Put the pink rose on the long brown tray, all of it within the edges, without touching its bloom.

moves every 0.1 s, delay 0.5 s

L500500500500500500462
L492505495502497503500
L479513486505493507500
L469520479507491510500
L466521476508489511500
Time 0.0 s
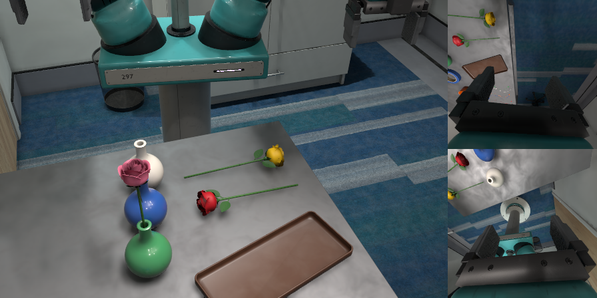C541 R431590439500600500401500487094 L569597435500600500599500513094

L464522475509488512500
L463523475509488513500
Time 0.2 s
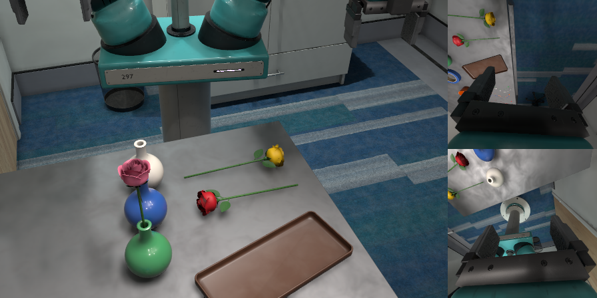C541 R431590439500600500401500487094 L569597435499600500599501513087

L464522476508489513500
L465521476508489513500
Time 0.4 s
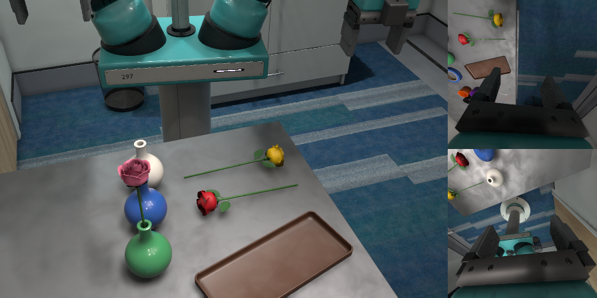C541 R431590439500600500401500487094 L561602430491599505597508521065

L465520476509488513500
L465520475509488512500
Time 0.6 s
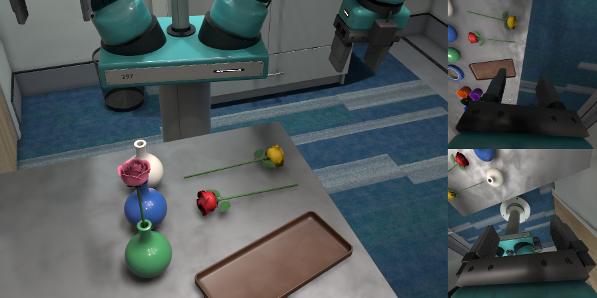C541 R431590439500600500401500487094 L556605426484598509595513529056

L466519476508488512500
L467519477508488513500
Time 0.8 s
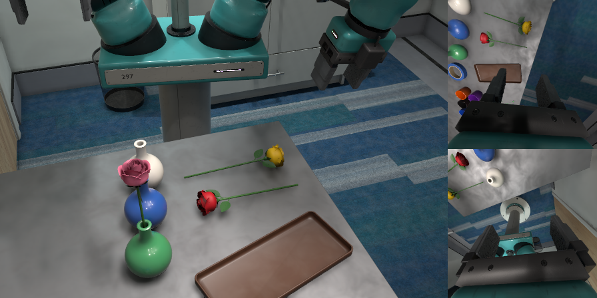C541 R431590439500600500401500487094 L548610420473595514590520538056

L467519478509488513500
L468517479509489513500
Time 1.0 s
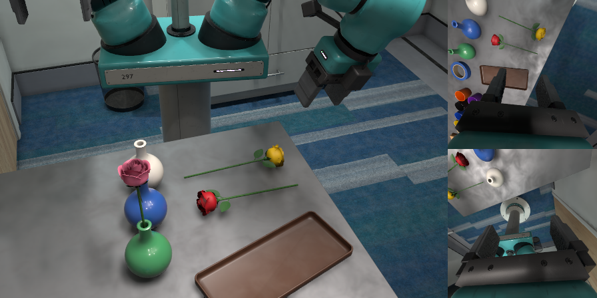C541 R431590439500600500401500487094 L538616413460590518583527550056

L469516479508488513500
L471516479508488513500
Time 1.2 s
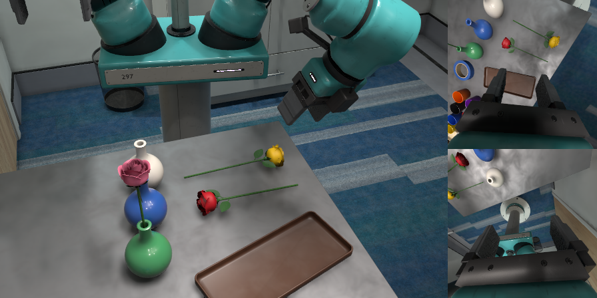C541 R431590439500600500401500487094 L532619409453586519577529556056

L472514481508488512500
L472514481509488512500
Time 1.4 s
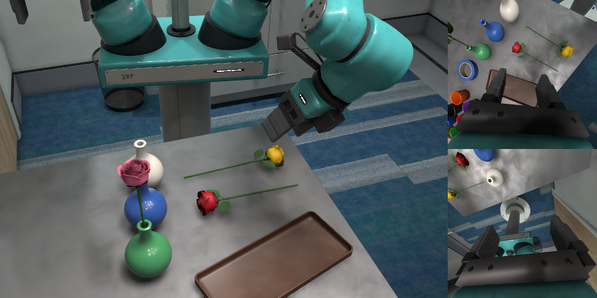C541 R431590439500600500401500487094 L523624403441578520567533567056

L473512482509488513500
L475512483508488513500
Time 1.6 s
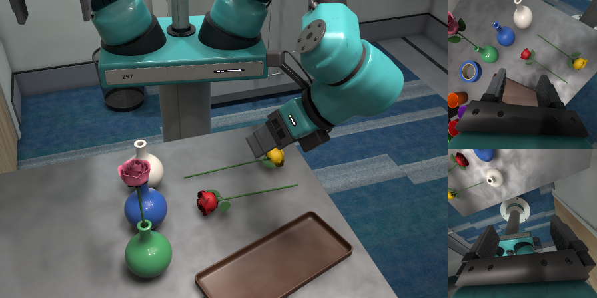C541 R431590439500600500401500487094 L518627399434573520560534573056

L476510484508487513500
L477509486509487513500
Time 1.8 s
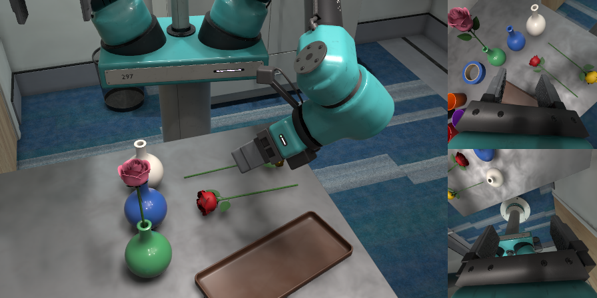C541 R431590439500600500401500487094 L512630395426565518550535580056

L478508487509487513500
L480507488508488512500
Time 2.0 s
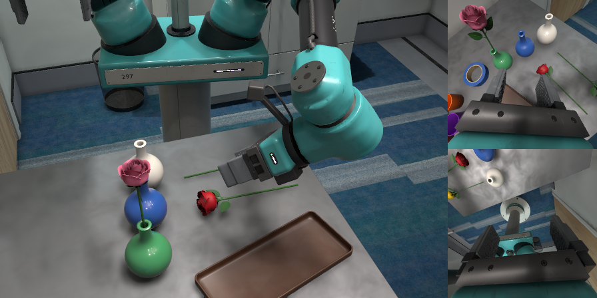C541 R431590439500600500401500487094 L505633391419557515539533586056

L482505489508488512500
L484504491509488512500
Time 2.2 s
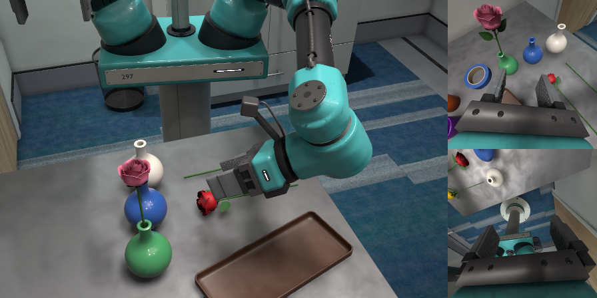C541 R431590439500600500401500487094 L500635387413548511528531591056

L486502494508489512500
L489501495507490510500
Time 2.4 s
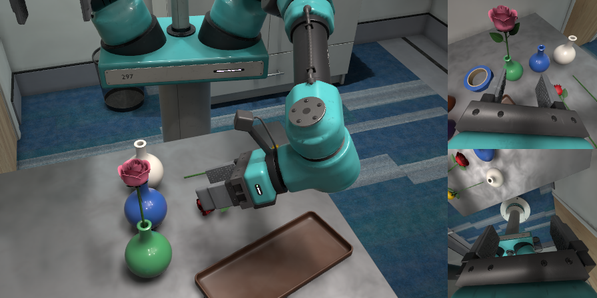C541 R431590439500600500401500487094 L494637384407536504514525596056

L493500497505493507500
hold
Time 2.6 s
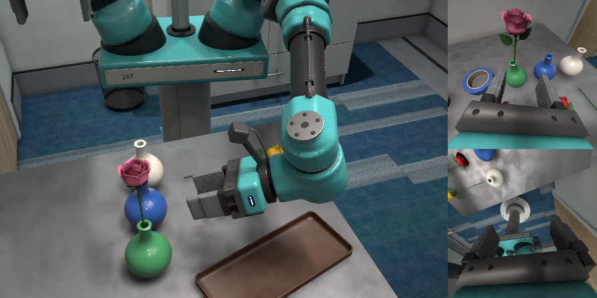C541 R431590439500600500401500487094 L490639381404528498503520598056

hold
hold
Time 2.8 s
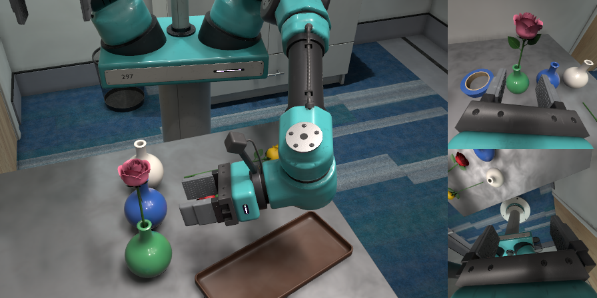C541 R431590439500600500401500487094 L487639380403521493496515599056

L498501500
L488501498500500499500
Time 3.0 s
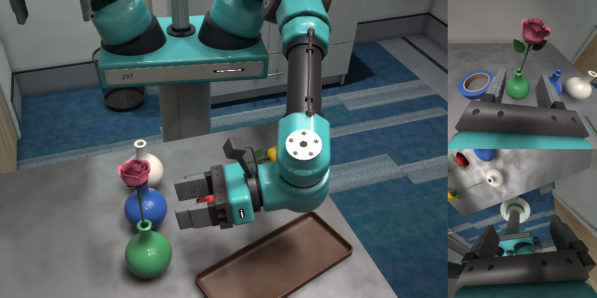C541 R431590439500600500401500487094 L485639379402515487488510599056

L478502496499500498500
L473502496
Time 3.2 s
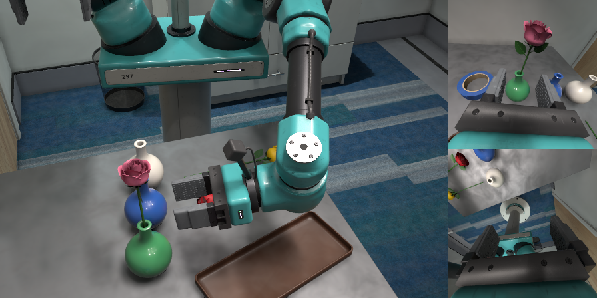C541 R431590439500600500401500487094 L484639379402513486487509599056

L474502496499500499486
L478503497
L483502498
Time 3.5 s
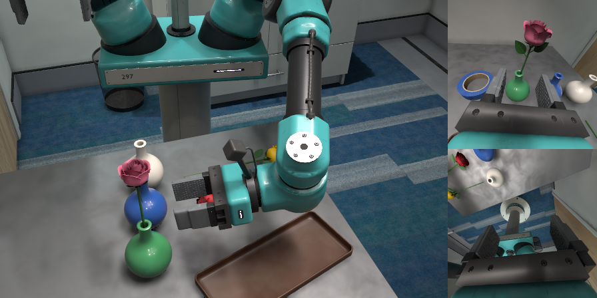C541 R431590439500600500401500487094 L484639379402513486487509599056

L492501499
hold
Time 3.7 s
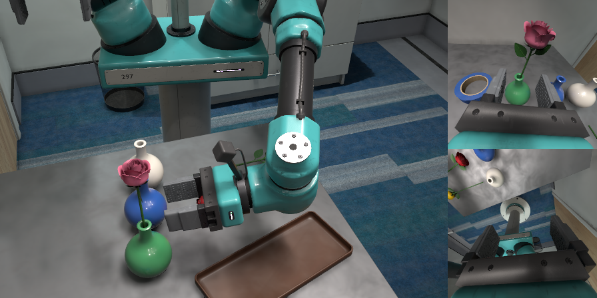C541 R431590439500600500401500487094 L480640378402515486487510599056

hold
L500500500500499500460
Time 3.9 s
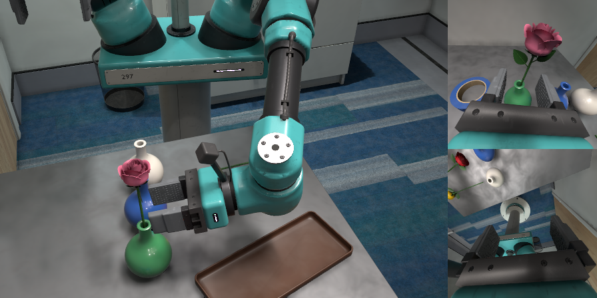C541 R431590439500600500401500487094 L473640377402515486487511599045

L499500500500499500460
L500500500500500500464
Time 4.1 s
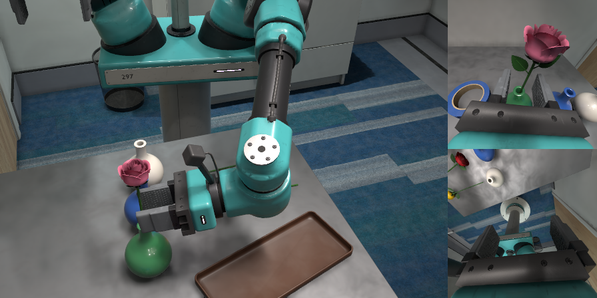C541 R431590439500600500401500487094 L470641376402515486487511599042

L500500500
hold
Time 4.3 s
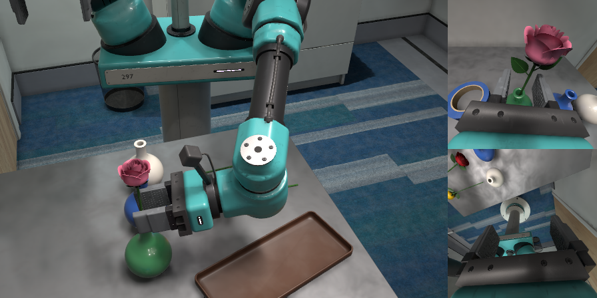C541 R431590439500600500401500487094 L469641376402515486487511599042

hold
hold
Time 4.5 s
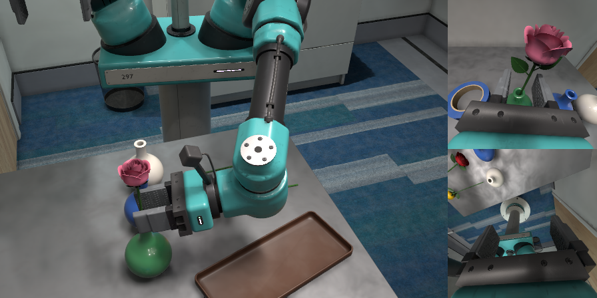C541 R431590439500600500401500487094 L469641376402515485487511599036

hold
hold
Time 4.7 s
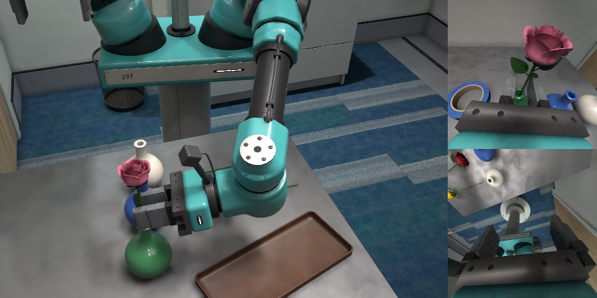C541 R431590439500600500401500487094 L469641376402515485487511599013

hold
L500491500502500501500
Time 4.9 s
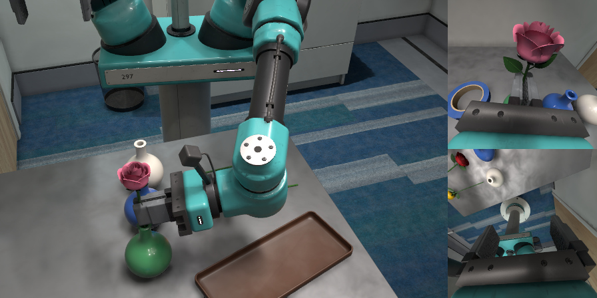C541 R431590439500600500401500487094 L469641376402515485487511599004

L500481500503500502500
L501471499505500503500
L502466497507500504500
L502460496505500504500
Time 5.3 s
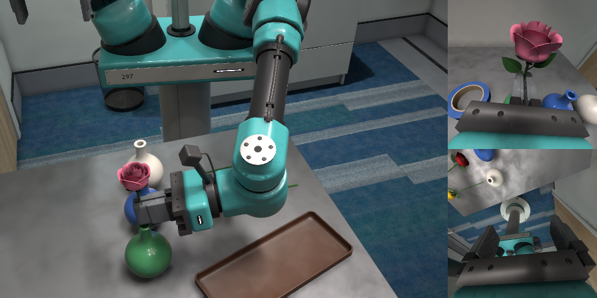C541 R431590439500600500401500487094 L469641376402515485487511599003

L501459497503500503500
L501461498
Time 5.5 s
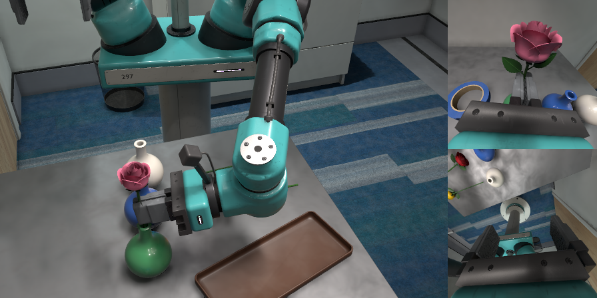C541 R431590439500600500401500487094 L469640376402515485487510599003

L502465499501500500500
L507472499502498495500
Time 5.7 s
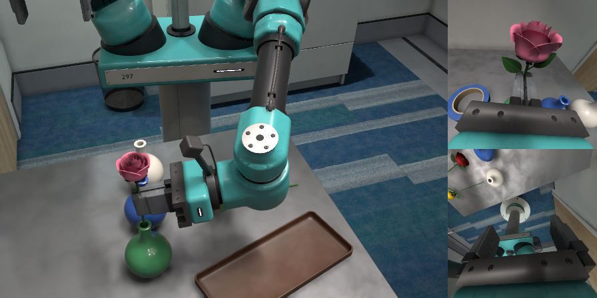C541 R431590439500600500401500487094 L470634376402513486486506599003

L513481498504496489500
L519491497505495484500
